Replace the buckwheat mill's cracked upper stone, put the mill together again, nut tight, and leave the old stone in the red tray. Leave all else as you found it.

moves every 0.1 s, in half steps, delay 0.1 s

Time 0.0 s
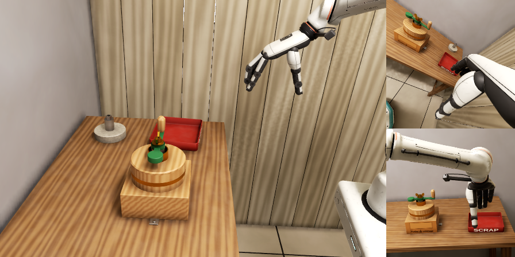C528 R574596512500600501401500516136t521485675i530648677m506649678r482650673l460647646e639508417

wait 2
Ri501500500m501500500r500485502l500497502
Ri503500500m502500500r501441491l502469509
Ri503500500m503500500r502417458l509424494
Rr503432425l510415454
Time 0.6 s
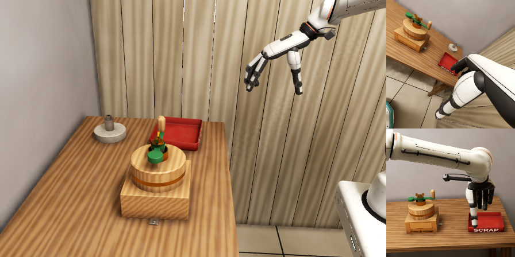C528 R574596512500600501401500516136t521485675i533648677m508649678r483587660l464607655e639508417

Rr502470436l506448436
Rl501486452
Rr501500492l500500482
Rr501500497l501500496
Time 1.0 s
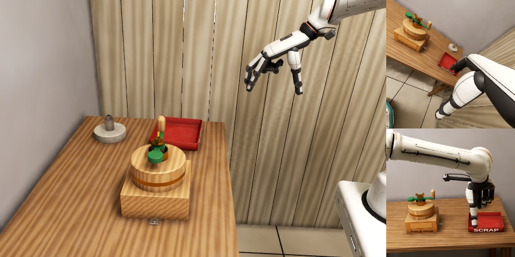C528 R574596512500600501401500516136t521484675i533648677m509649678r486557596l469554590e639508417

Rl501500497 B504498500
B513492500
R497500501l501501498 B525483500
Rl501501498 B536476500
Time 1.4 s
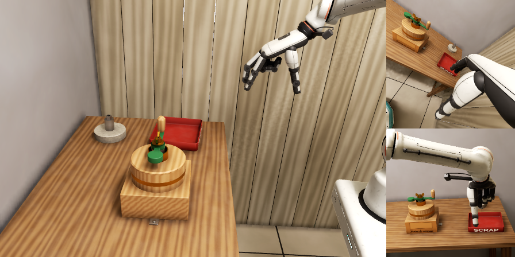C528 R569596515500600501401499516136t521484675i533648677m509649678r486557594l470554587e635508421

B544471500
B549468500
Rl500501499 B549468501
B546470501
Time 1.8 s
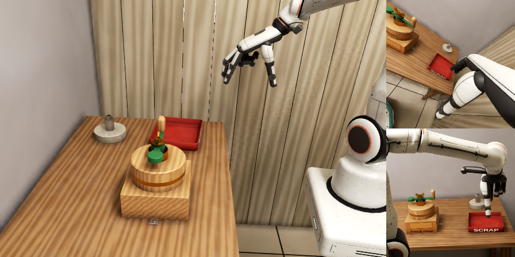C528 R551596532500600501401500516136t521484675i533648677m509649678r486557594l470555585e616508438

B538475500
B528481500
Ri501500500 B517489500
hold
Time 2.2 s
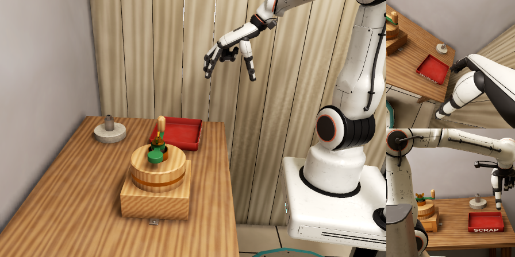C528 R539596543501600500401500515136t521484675i533648677m509649678r486557594l470556585e605508449

hold
hold
hold
hold
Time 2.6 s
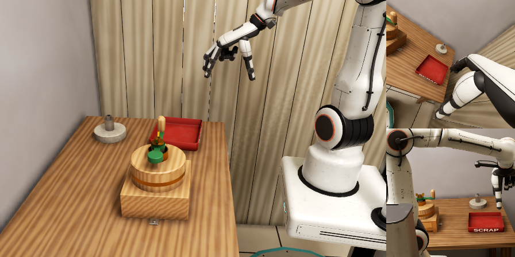C528 R539596543500600501401500515136t521484675i534648677m509649678r486557594l470556585e605508448

R486498496t500504501i500493501m500496500
R469498489t500510501i500487501m500490500
R446500483500498500500t500511501i500486500m500488500
R429500476t500513500i500489500m500488500
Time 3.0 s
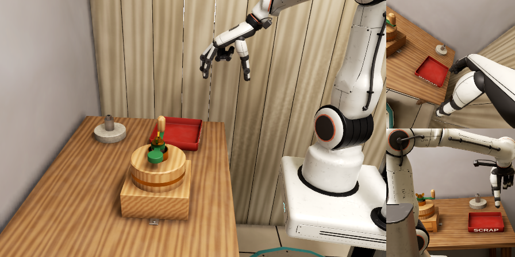C528 R532596541500600501401500515122t522494677i534635678m509640678r486557594l470556585e604508449

R414498466501498503500t500512500i500489500m500488500
R408498458t500512500i500487500m500488500
R410498451501496506500t500513500i500488500m500488500
R413496444t500512500i500488500m500488500
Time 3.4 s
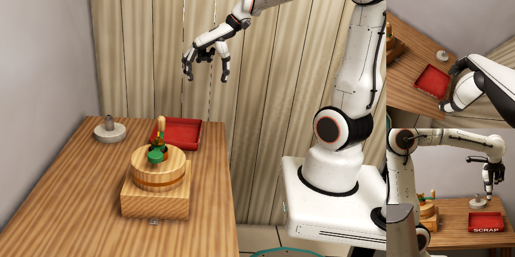C528 R513596533500600501401500513091t522509677i534619678m509624678r486557594l470556585e603508451

R418494435501496506500t500511500i500488500m500488500
R423494429t500510500i500488500m500488500
R430494424499496504500t500510500i500488500m500488500
R436494419498496506500t500509500i500495500m500488500
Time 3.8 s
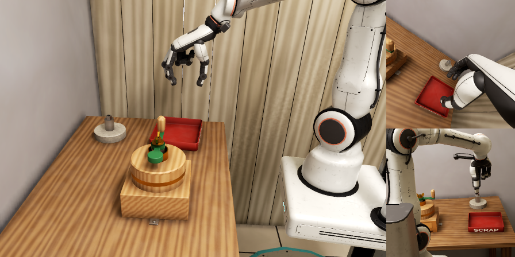C528 R496595518498600501401498510062t522523677i534604678m509608678r486557594l470556585e602508450

R443494413t500509500i500495500m500495500
R449492408501496506500t500508500i500497500m500495500
R455492405t500502499i500496499m500497499r500500499
R465494402499496504500t501512497i499491498m500490497r500501497l500500497
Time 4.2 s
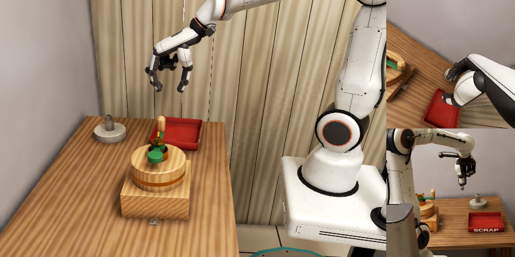C528 R484594499496600501400496508046t522533676i534599678m509600678r486557594l470556585e605508448

R473496400498496506500t500499500i499500500m501500500r499500500l500499500
R480494397t500508499i500498500m500498500r499500499l500500499
R488494396498496503500t499496502i501504501m500503502r500500502l500500502
R496496394t500502500i500499500m500498500r500501500l501500500
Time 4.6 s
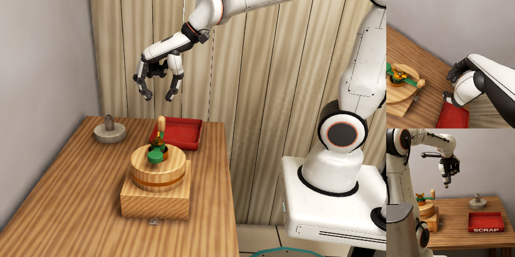C528 R479593477494600501400494506037t522538676i534596677m509597677r486557593l469555584e611508446

R507496396498496503500t500496501i500503501m500502501r500500501l501500501
R512496400
R518498409498496503500
R519500419
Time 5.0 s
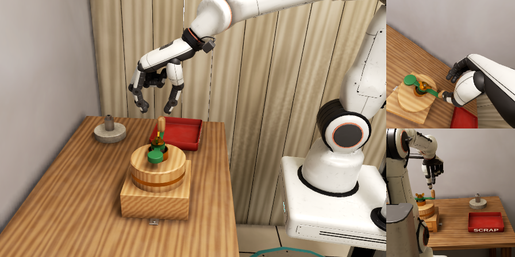C528 R481593455492600501400492503043t522535676i534599678m509599678r486557594l470555585e619509446

R517498442
R511498462
R507500483
hold
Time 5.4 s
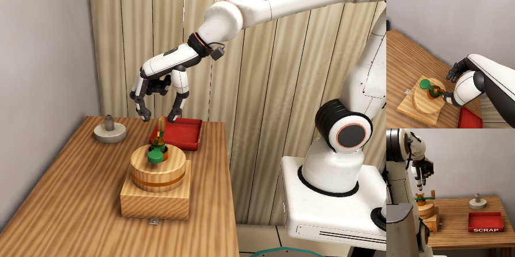C528 R483593446491600501400491503043t522534676i534599678m509599678r486557594l470555585e622510448

hold
hold
hold
hold
hold
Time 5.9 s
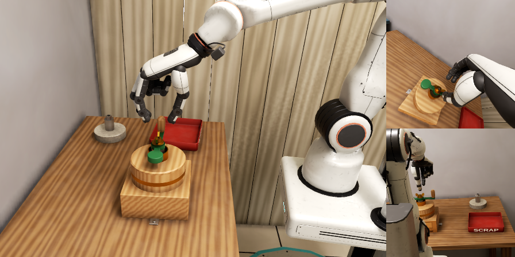C528 R484593446491600500400491503043t522534676i534599678m509599678r486557594l470555585e622510448

R502498501
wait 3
R492512509
R483530515
R483550515
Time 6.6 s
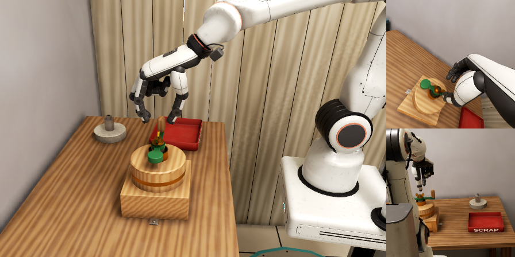C528 R482596447492600500400492503043t522534676i534599678m509599678r486557594l470555585e619509447

R487560508
R488546504
R486524503
R482508502
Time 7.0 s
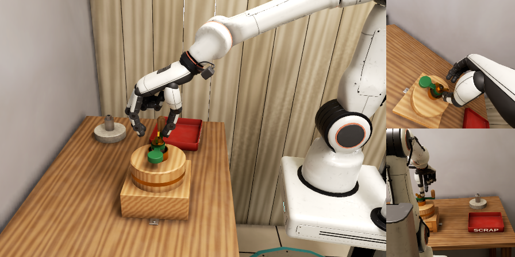C528 R478605448492600500400492503043t522534676i534599678m509599678r486557594l470555585e613508448

R480502501
R480498501
R479500503t500506500
R477500502t500510499
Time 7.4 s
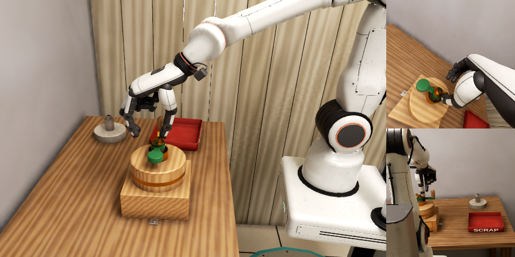C528 R475605448492600500400492503054t521523678i534599678m509599678r486557594l470555585e608508448

R477502502t500515499
R482504502t500520498
Rt501524497
Rt501527497
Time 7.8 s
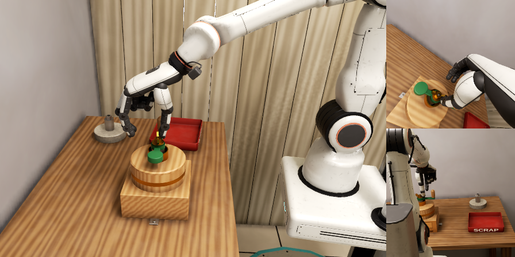C528 R473605448493600500400493503055t521523678i534599678m509599678r486557594l470555585e606508448

Rt501526496
Rt502513497
Rt502506499
R503496499t502500500
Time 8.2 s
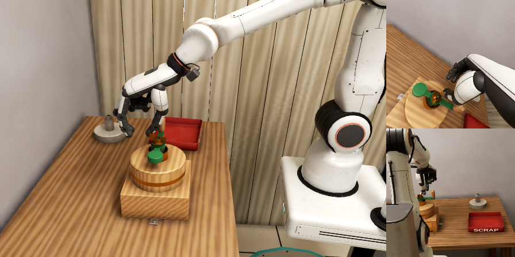C528 R471606449492600500400492503030t521547674i534599678m509599678r486557594l470555585e605508448

Rt501496501
Rt502494501
Rt502492502
Rt502491502
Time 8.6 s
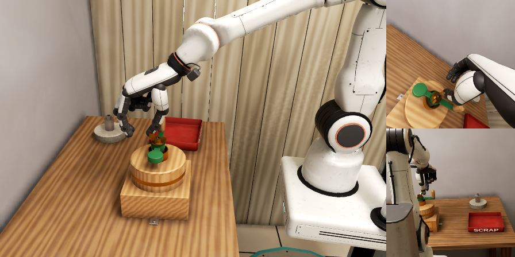C528 R471605448491600500400491503034t521543675i534599678m509599678r486557594l470555585e606508448

Rt502491502
R497498493500498500500t502493501
R490496483t501495501
R487498469500498500500t501497500
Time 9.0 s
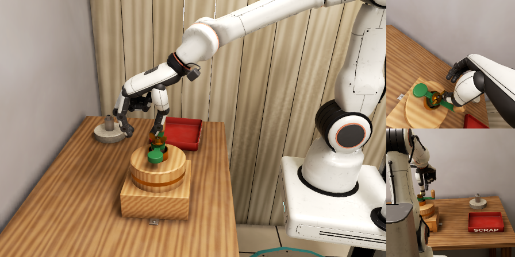C528 R470605447491600500400491502044t520534677i534599678m509599678r486557594l470555585e605508448

R489498459500496500500
R501498455500496500500t504498500
R518498459499496502500
R534498470499496502500t505500500
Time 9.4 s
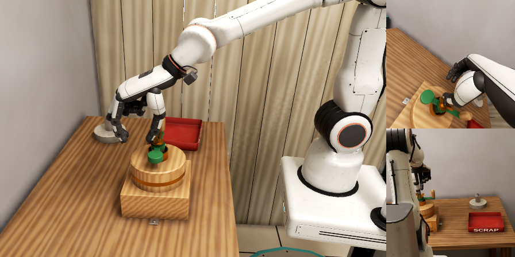C528 R470605438491600500400491498044t520534676i534599678m509599678r486557594l470555585e604508448

R548498486500496500500
R547500505498496499500
R540500522498496499500
R527498535500496500500t499498501
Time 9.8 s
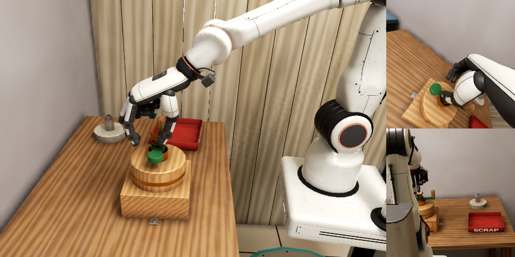C528 R479605438491600500401491495043t525534676i534599678m509599678r486557594l470555585e614509448

R512496544500496500500t497498501
R494498544498494499500
R476500539t496499500
R465500527501496498500t495501500
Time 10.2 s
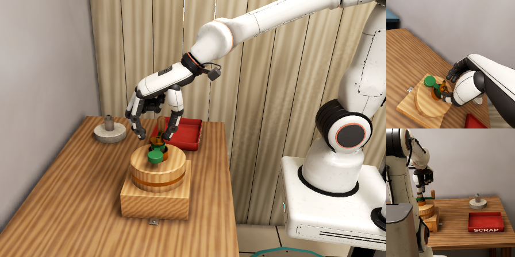C528 R479605447491600499401491492046t524532677i534599678m509599678r486557594l470555585e612508447

R457500510503494499500
R457498493t497503499
R463498475499496502500t498505499
R477498463499496502500t500505499
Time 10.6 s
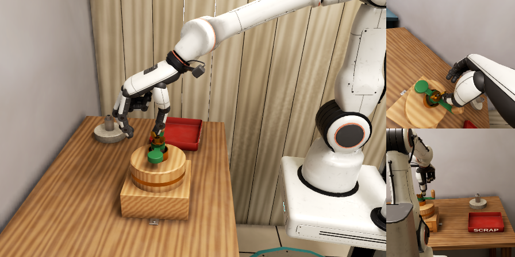C528 R470605446492600499401492488046t518531677i534599678m509599678r486557594l470555585e603508448

R494498455499496502500t501505499
R511498455501496503500t503504499
R528498461499496502500t504503500
R540500476500496500500t505501500
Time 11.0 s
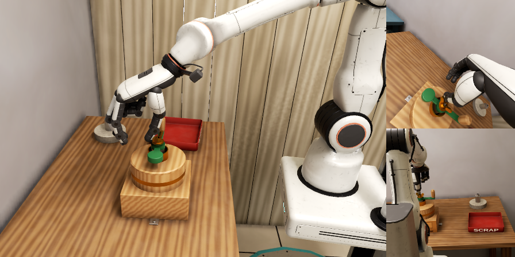C528 R471605437491600499402491485040t518538676i534599678m509599678r486557594l470555585e604508448

R549500492500496500500t505498501
R547498510499496502500t504496501
R537498527497496501500t502495501
R522498539498496499500t500495501
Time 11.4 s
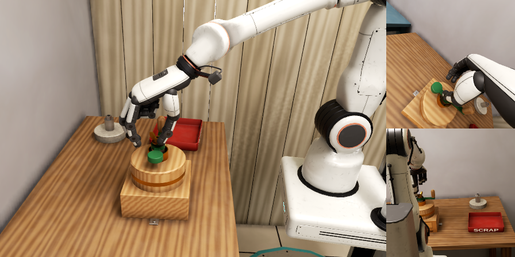C528 R480605438491600498402490482040t525537676i534599678m509599678r486557594l470555585e613509448

R506498545499494497500t498495501
R488500543t497496500
R473500537500496500500
R463500523500496500500t496499500
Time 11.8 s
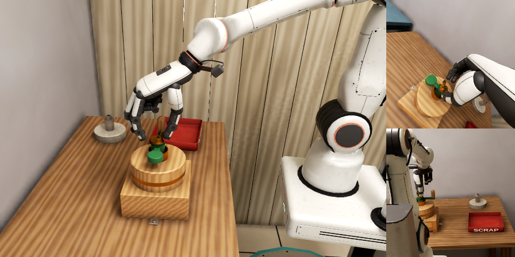C528 R478605446491600498403491478046t524531677i534599678m509599678r486557594l470555585e610508447

R457498507500496500500
R458500487502494501500t496502500
R465498469t498504499
R482498459500496500500t499505499
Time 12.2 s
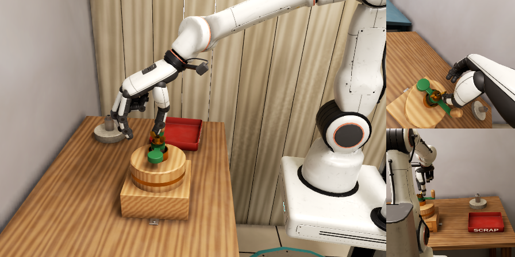C528 R469605444492600498404492475048t519530677i534599678m509599678r486557594l470555585e601508448

R500498454499496502500t501506499
R516498458499496502500t503505499
R533498465499496502500t505505500
R543498478499496502500
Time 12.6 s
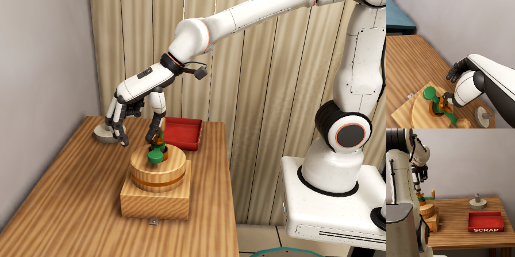C528 R472604435492600498405491471040t518537676i534599678m509599678r486557594l470555585e603508448

R548498496500496500500t505499501
R545498516500496500500t503496501
R534500532498496499500t502495501
R518500541498496499500t500495501
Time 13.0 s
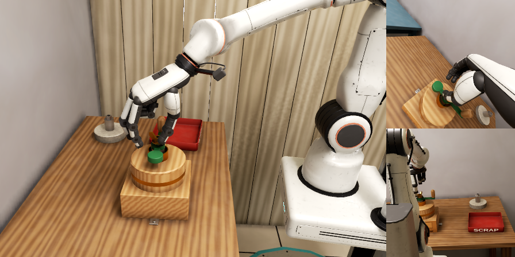C528 R481604437491600497406491468039t524538676i534599678m509599678r486557594l470555585e612508447

R502498547498496499500t499495501
R485498543501496498500t498495500
R469500532501496498500t497496500
R460500517501494498500t496498500
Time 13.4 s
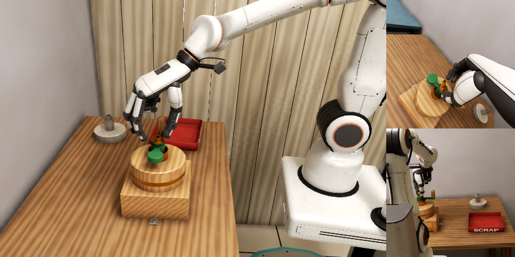C528 R478604445492600497407491466046t524531677i534599678m509599678r486557594l470555585e607508448

R457500500500494500500
R461500483t496502499
R470498466501496503500t498504499
R487496455501496503500t499505499
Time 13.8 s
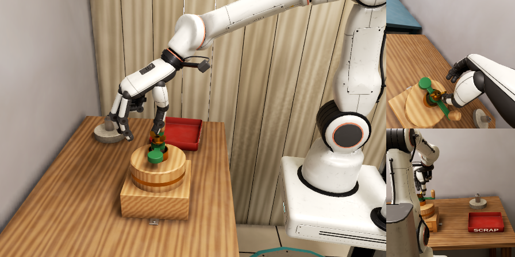C528 R469604442493600497408492462048t519529677i534599678m509599678r486557594l470555585e598508449

R504498455499496502500t501506500
R522498460499496502500t503506500
R537498467499496502500
R544498484500496500500t505503500
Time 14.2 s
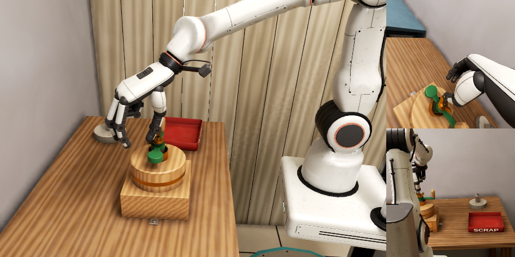C528 R473604434492600497409491459040t518538676i534599678m509599678r486557594l470555585e602508448

R548498503498496499500t505499500
R543498522498496499500t504497500
R532500536498496499500t502495501
R514500543500496500500t500494501
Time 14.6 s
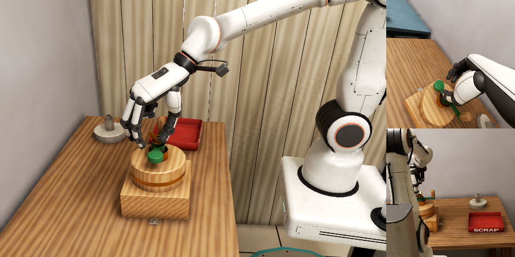C528 R481604437492600496411491456039t524538676i534599678m509599678r486557594l470555585e609508447

R496500545500496500500
R482498538499496497500t498495500
R475500527501496498500t497496500
R476500515t496498500
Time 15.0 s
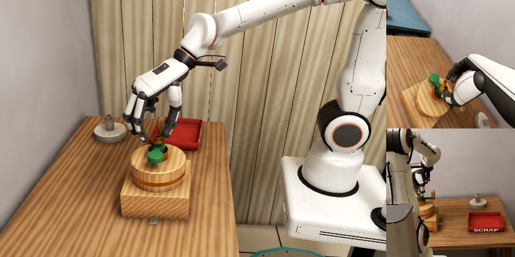C528 R478604444492600496412491453046t524532677i534599678m509599678r486557594l470555585e604508448

R482500505500498500500t496500500
R496498499t498502500
R515500496t500502500
R529500493t500502500
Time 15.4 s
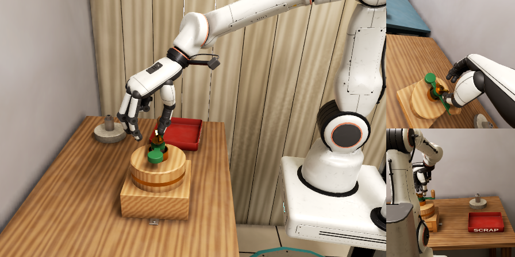C528 R477604445493600496412492453045t521533677i534599678m509599678r486557594l470555585e603508448

R532502492
R526502493t500505500i500494500m500494500
R515502496t500505500
R508500498t500505500i500493500m500494500
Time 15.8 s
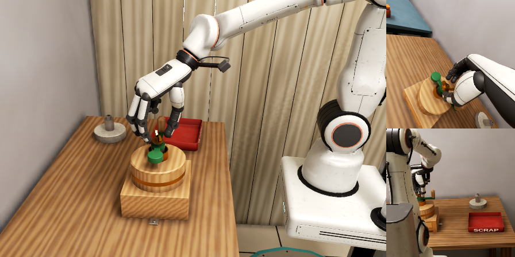C528 R482605443492600496412491453036t521537677i534594678m509594678r486557594l470555585e608508447

Rt500504500m500496500
Rt500502499i500498499m500498499
Rt501508498i500496498m500495498r500500498l500500498
Rt500501500i500499500m500499500r500500501l501500500
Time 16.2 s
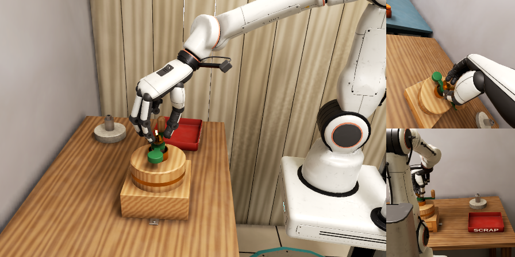C528 R483605443492600496412491453026t522542676i533589677m509590677r486557593l470555584e608508447

Rt500505500i500498500m500498500r500500499l500500499
Rt499498501i500501501m500500501r500500501l500500501
R500500500500506500500t500503500i500496500m500496500
R501500498500514500500t500503500m500496500
R503500499500516500500t500504500i500495500m500495500
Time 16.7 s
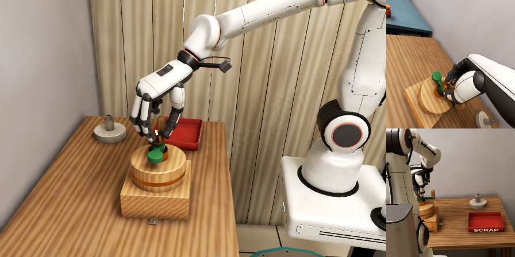C528 R483605443493600496411491456020t522545676i534587678m509587678r486557594l470555584e609508447

R502500501502514501500i500496500m500496500
R502500501502510501500t500503500i500495500m500496500
Rt500503500i500495500m500495500
Rt500499500i500495500m500500499
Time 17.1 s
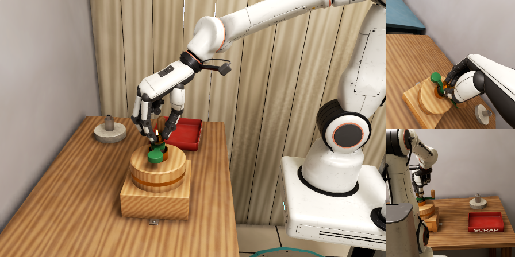C528 R483605443492600497407491464013t522548676i534581678m509583678r486557594l470555584e612508447

Rt500501500i500499500m500500499
Rt500506499i499497499m500498499r500500499l501500499
Rt501512497i498495498m500494499r500500496l501501496
Rt501515496i498493497m500494498
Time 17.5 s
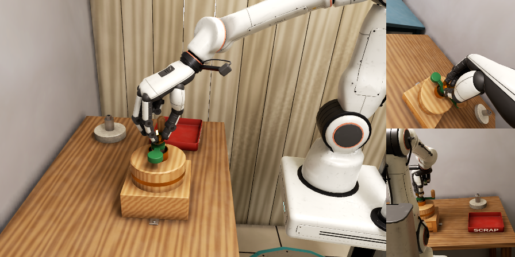C528 R483605443492600497407491464010t521549677i534580678m509581677r486557593l470555584e612508447

Rr500500496l501501496
R500498500t502514496i499492497m499494498r500500496l501501497
R500496500r500501496l501501497
R500494500r500501496l500501497
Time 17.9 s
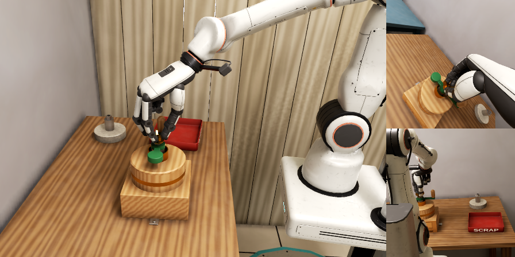C528 R483605443492600497407492464008t521551676i534580678m509579677r486557587l470557579e612508447

R502488501r500501496l500501497
R502480501
R502468504i498492497r499501496l500501497
R506460509500502500500
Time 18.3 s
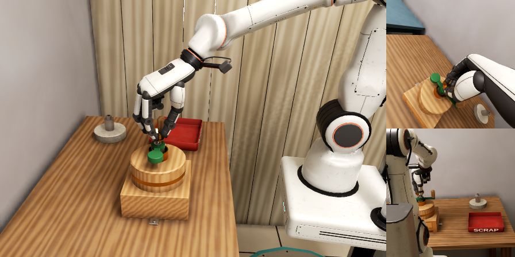C528 R483602443492600497407491464007t521551676i534580678m508579677r486558583l470558575e613509447

R521456526500504500500
R539460546498508499500r500502498l500501499
R552472566498510499500
R556492581500512500500
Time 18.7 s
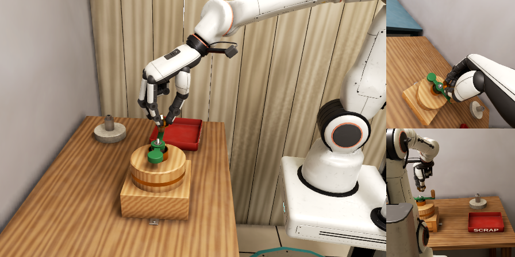C528 R489593450491600497406491468007t521551676i534580678m508579677r486560580l469560573e622510443

R551516585501514498500
R544536582502514497500
R531556579502514497500
R521570572501514498500
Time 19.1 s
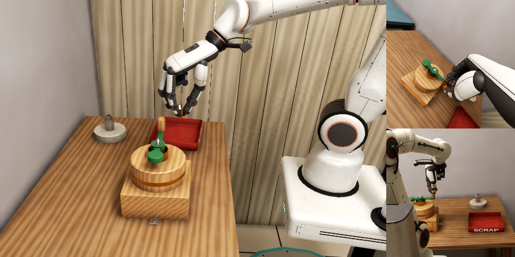C528 R499598468491600498403490478007t521551676i534580678m508579677r486560580l469560573e624511438

R512584561501516498500
R503590550501516498500
R495596540503516499500
R489598534503516499500
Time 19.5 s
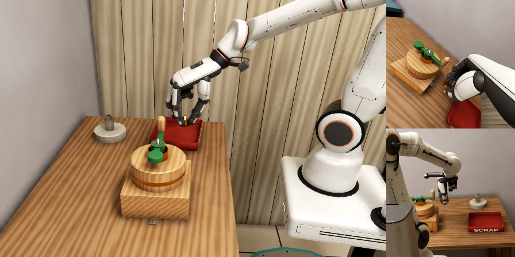C528 R500616480491600498401491489007t521551676i534580678m508579677r486560580l469560573e614509442

R485600526503514499500
R482598519502512501500
R483590515502512501500
R485578512502510501500
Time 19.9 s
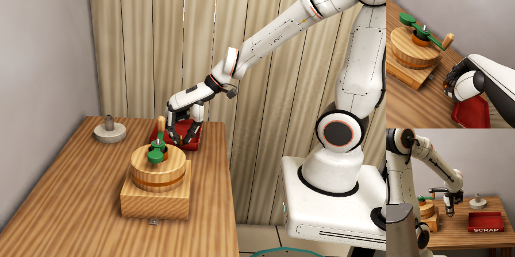C528 R497637485492600499400492498007t521551676i534580678m508579677r486560580l469560573e598508452

R490558508503508502500
R492538504
R497516501502502501500
Rm500494497r499501500
